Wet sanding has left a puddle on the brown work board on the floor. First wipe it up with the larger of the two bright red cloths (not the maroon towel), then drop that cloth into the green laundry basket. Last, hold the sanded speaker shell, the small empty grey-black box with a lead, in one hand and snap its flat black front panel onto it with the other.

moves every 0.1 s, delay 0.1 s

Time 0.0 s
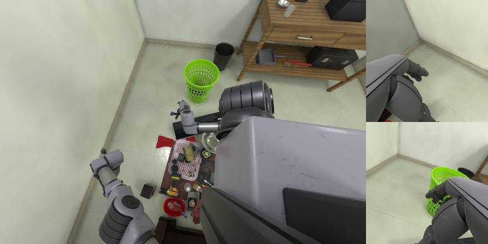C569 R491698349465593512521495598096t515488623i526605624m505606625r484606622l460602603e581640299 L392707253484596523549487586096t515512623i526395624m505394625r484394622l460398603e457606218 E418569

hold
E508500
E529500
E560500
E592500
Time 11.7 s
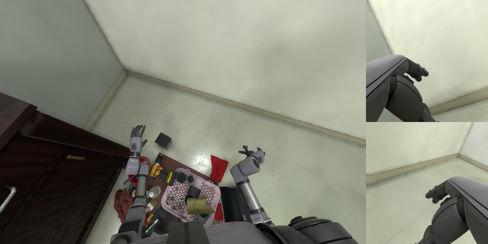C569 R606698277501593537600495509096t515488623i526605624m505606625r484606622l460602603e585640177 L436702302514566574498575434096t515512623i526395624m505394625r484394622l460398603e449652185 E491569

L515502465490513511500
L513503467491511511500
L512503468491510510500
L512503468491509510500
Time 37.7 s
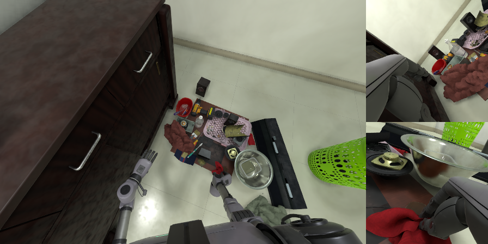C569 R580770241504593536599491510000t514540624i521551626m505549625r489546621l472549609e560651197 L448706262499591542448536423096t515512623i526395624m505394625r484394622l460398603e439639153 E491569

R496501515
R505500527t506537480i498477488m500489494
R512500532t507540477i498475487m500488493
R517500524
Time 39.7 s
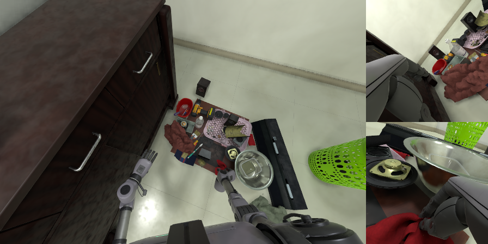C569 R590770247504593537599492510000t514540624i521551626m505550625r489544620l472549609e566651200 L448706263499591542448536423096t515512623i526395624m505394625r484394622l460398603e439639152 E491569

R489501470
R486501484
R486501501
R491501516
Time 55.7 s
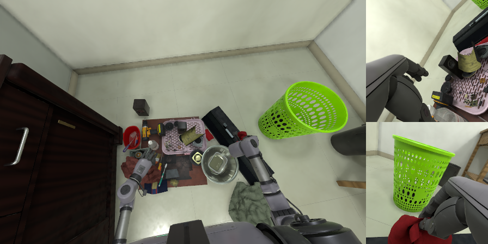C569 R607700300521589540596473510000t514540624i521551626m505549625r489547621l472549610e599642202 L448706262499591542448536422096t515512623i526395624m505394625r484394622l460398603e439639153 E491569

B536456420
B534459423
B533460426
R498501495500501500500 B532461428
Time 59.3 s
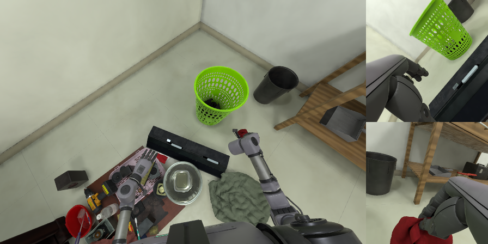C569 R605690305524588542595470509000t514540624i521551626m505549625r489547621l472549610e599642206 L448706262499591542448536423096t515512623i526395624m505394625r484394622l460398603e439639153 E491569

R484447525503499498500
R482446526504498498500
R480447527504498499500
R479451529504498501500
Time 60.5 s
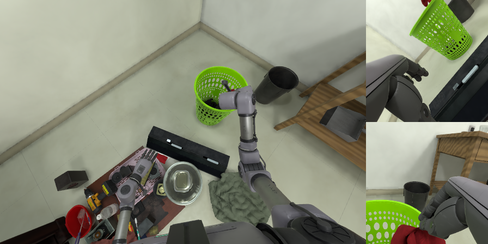C569 R575645356510585552595476521000t514540624i521551626m505549625r489547621l472549610e571643252 L448706262499591542448536423096t515512623i526395624m505394625r484394622l460398603e439639152 E491569

R474507538499494504500
R482507525499496503500
R489505514499497502500t507538478i498475487m500489494r500501500
R496503506t504521492i499492497m500503500r499512503l498510502
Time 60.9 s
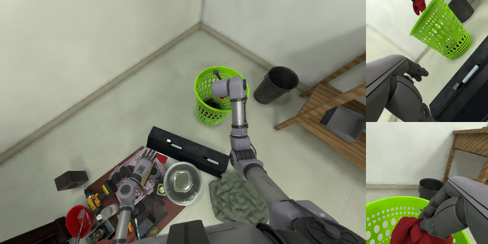C569 R566647369502586551594481528000t513540624i521551626m505549625r489547621l472549609e564638261 L448706262499591542448536423096t515512623i526395624m505394625r484394622l460398603e439639152 E491569

Rt501483503i502525503m500531503r497532505l493531502
Rt501455501i504542501m500549500r496549500l490545497
Rt502447499i505548498l493532496
Rt501464497i503531496r498521497l496518495
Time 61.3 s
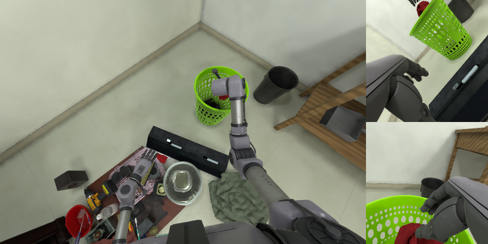C569 R566648369502586551594481528070t515505627i524589628m505592627r485592624l463589609e564638262 L448706262499591542448536423096t515512623i526395624m505394625r484394622l460398603e439639152 E491569

Rt500487497i501512497m500509498r499509498l498508497
Rt500498500l499507497
Rr500503499
Rm500501500
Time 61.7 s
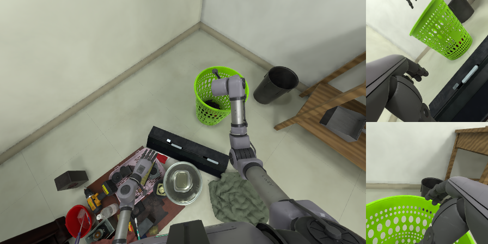C569 R566648369502586551594481528094t515492624i525601625m505601625r484601622l461598605e564638262 L448706262499591542448536423096t515512623i526395624m505394625r484394622l460398603e439639152 E491569

hold
hold
hold
hold
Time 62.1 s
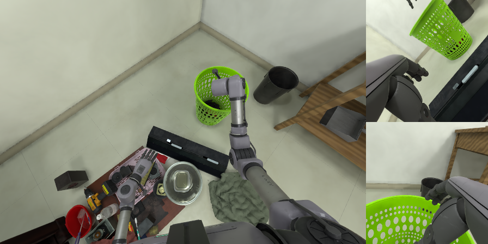C569 R566648369502586551594481528094t515492624i525601625m505601625r484601622l461599605e564638262 L448706262499591542448536423096t515512623i526395624m505394625r484394622l460398603e439639152 E491569

hold
hold
B498501498
B491504490
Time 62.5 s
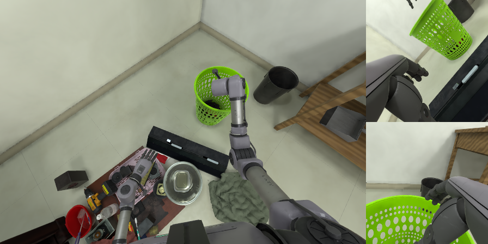C569 R566648369502586551594481528094t515492624i525601625m505601625r484601622l461599605e564638261 L448706262499591542448536423096t515512623i526395624m505394625r484394622l460398603e439639152 E491569

B482509479
B473515469
R499503493500500500500 B465520460
B457524451
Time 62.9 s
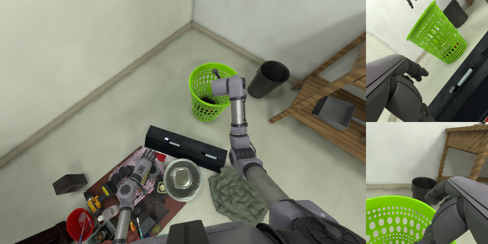C569 R566647369502586551594481528094t515492624i525601625m505601625r484601622l461599605e564638261 L448706263499591542448536423096t515512623i526395624m505394625r484394622l460398603e439639152 E491569

B451527443
B448530439
B445533434
B443533433
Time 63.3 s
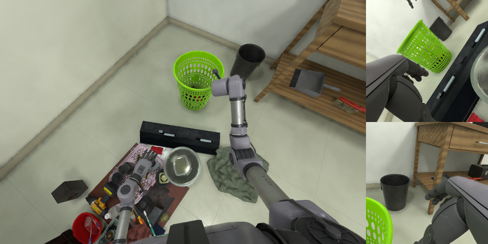C569 R566647369502586552594481528094t515492624i525601625m505601625r484601622l461599605e564638261 L448706262499591542448536422096t515512623i526395624m505394625r484394622l460398603e439639152 E491569

B443533432
B444533434
B448531439
B452527444
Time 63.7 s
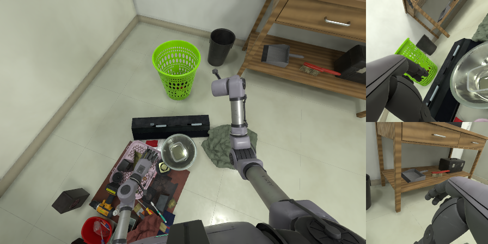C569 R566648369502586551594481529094t515492624i525601625m505601625r484601622l461599605e564638262 L448706262499591542448535422096t515512623i526395624m505394625r484394622l460398603e439639153 E491569

B456525448
B464520458
B472516467
B481511477
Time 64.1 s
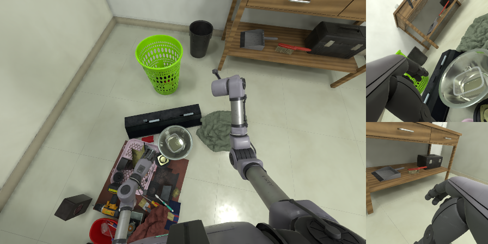C569 R566648369502586551594481529094t515492624i525601625m505601625r484601622l461599605e564638262 L448706262499591542448535422096t515512623i526395624m505394625r484394622l460398603e439639153 E491569

B490505487
hold
hold
hold
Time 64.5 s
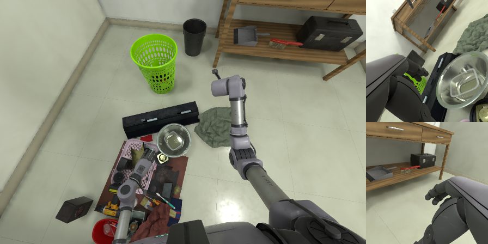C569 R566648369502586552594481528094t515492624i525601625m505601625r484601622l461599605e564638261 L448706262499591542448536423096t515512623i526395624m505394625r484394622l460398603e439639152 E491569

hold
hold
hold
R500500501
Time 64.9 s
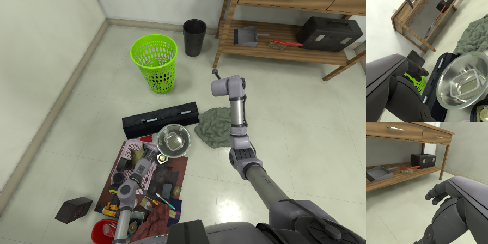C569 R566648369502586551594481528094t515492624i525601625m505601625r484601622l461599605e564638261 L448706262499591542448536422096t515512623i526395624m505394625r484394622l460398603e439639153 E491569

hold
hold
hold
hold
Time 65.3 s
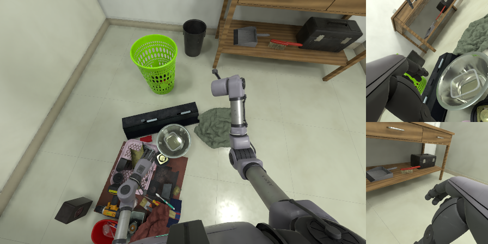C569 R566648369502586551594481528094t515492624i525601625m505601625r484601622l461599605e564638261 L448706262499591542448536423096t515512623i526395624m505394625r484394622l460398603e439639152 E491569

Lm500512501r501507501l500501500
Lm500543488r503533498l504518506
Lm500558464r505561474l510548499
Li500501500m500544455r504555453l512561474
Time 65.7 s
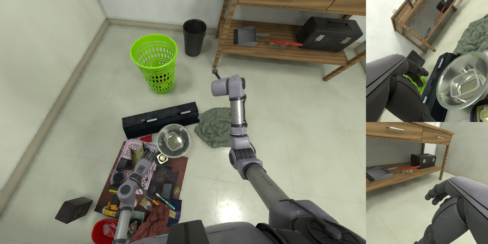C569 R566648369502586551594481528094t515492624i525601625m505601625r484601622l461599605e564638261 L448706262499591542448536423081t515512623i526395624m505437613r487430618l465419609e439639152 E491569

Lm500520465r502530450l508542454
Lr500508472l503516459
Lm500502493
Lm500501495r500500495l500500493
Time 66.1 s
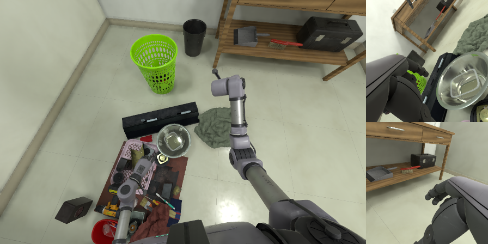C569 R566648369502586551594481528094t515492624i525601625m505601625r484601622l461599605e564638261 L448706262499591542448536423071t515512623i526396624m505456577r489461570l473462562e439639153 E491569

R499502498501499500500 L500502499500499500500t500497501i499507501m500500497
R498507494503498501500 L499507495499498499500t500494501i499511501l500500499
R495516486506497503500 L497516488499495497500t500491501i499512501
R490525476510494505500 L495526479498492495500t500490501i499511497
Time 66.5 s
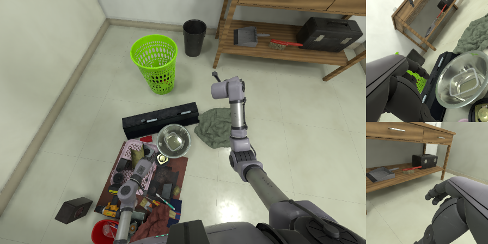C569 R564651367499583556594481530094t515492624i525601625m505601625r484601622l461599605e565641256 L447709260500591542452536420060t515506624i525406626m505456574r489460566l473462560e442639151 E491569

R486532466514490507500 L495534472497489495500t500490499i499510492
R481534457517487511500 L494540468496487495500t500489494i499510488
R476534452519485514500 L493543465495485494500t500489489i500504493
R474530453518485515500 L493542466496485494500t500490486i500504493
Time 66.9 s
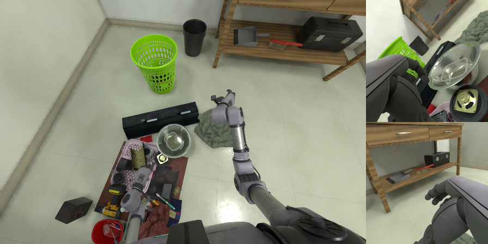C569 R555665350476565572589486543094t515492624i525601625m505601625r484601622l461599605e572650228 L444726247501593537471535411039t515492619i524419615m505456574r489460566l473462560e450639151 E491569

R473528454516484516500 L493542468496485495500t500496493
R474527454515483517500 L493543469496484496500t500498497i500501500
R477524456514484517500 L495542470495484497500t500496500i500504498m500500499r500500499l500500499
R478525456512484516500 L496543472493485498500t500499499i500501499m500500499r500500501l500501500
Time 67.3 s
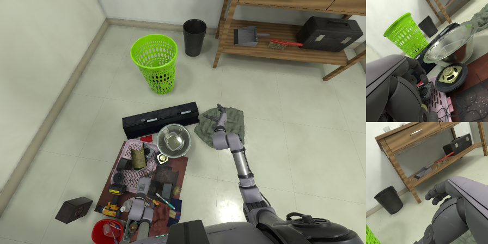C569 R543675330445539574579495561094t515492624i525601625m505601625r484601622l461599605e577650203 L441745232500595531495531405032t515486612i524422613m505456574r489460566l473462559e456641155 E491569

R479525455510483516500 L496542477491488498500t500498500i500501500r500499500l500500499
R480526455509482516500 L497540486489491499500t500501498i500498500m500500501r500500501l500500501
R481526456508481515500 L498531494489495500500m500500501
R481529453507480514500 L499521500491498499500
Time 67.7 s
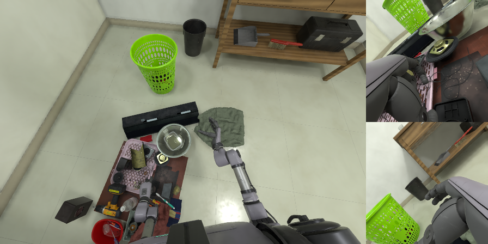C569 R532685309421513560561502579094t515492624i525601625m505601625r484601622l461599605e579647191 L440762224499598518509518402031t516485610i524422611m505456574r489460566l473463560e457646165 E491569

R483530451506479514500 L500512501494500499500
R481530448504477513500 L500505500497500500500
R480528448503476512500
R480527450502476512500
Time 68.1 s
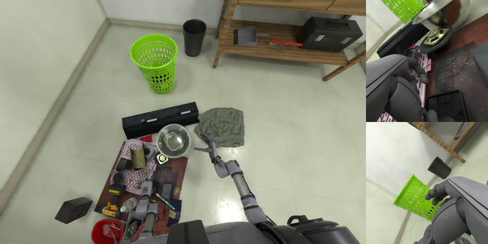C569 R523696286405492532531505595094t515492624i525601625m505601625r484601622l461599605e578647190 L440765224499599512510512401031t515486609i524422611m505456574r489460567l473463560e457647168 E491569

R479525453502474511500
R477522454502472511500
R478517459501473511500
R481511467500476509500
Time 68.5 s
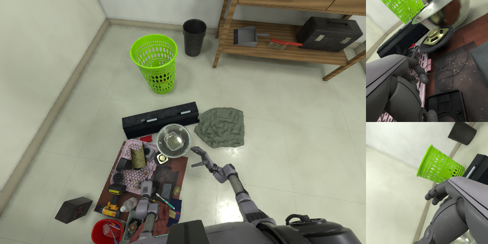C569 R514704264403475495493505600094t515492624i525601625m505601625r484601622l461599605e572650200 L440765224499599512510512401031t515486609i524422611m505456574r489460567l473463560e457647168 E491569

R485507475500481507500
R490504485500487504500
R495502494500492502500
R498500499
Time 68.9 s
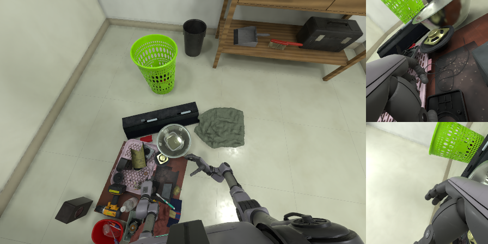C569 R510706255409467475472504596094t515492624i525601625m505601625r484601622l461599605e569652208 L440765224499599512510512401031t515486609i524422611m505456574r489460567l473463560e457647168 E491569

L500500500
hold
R500501500
hold
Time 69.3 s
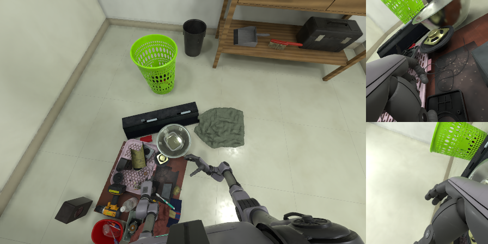C569 R510706255409467474472504596094t515492624i525601625m505601625r484601622l461599605e569652208 L440765224499599512510512401031t515486609i524422611m505456574r489460567l473463560e457647168 E491569

hold
hold
L500504500498500500500
L500510500496500500500
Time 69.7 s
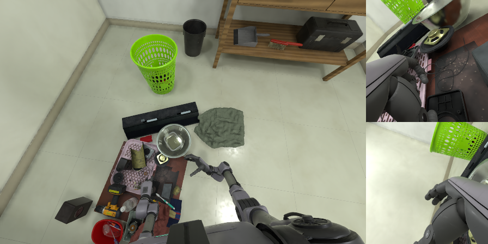C569 R510706255409467474472504596094t515492624i525601625m505601625r484601622l461599605e569652209 L440766224499599511510511401031t515486609i524422611m505456574r489460567l473463560e457647168 E491569

L500516502494500499500
L500520503493500499500
L500518502495500500500
L500513501497501500500
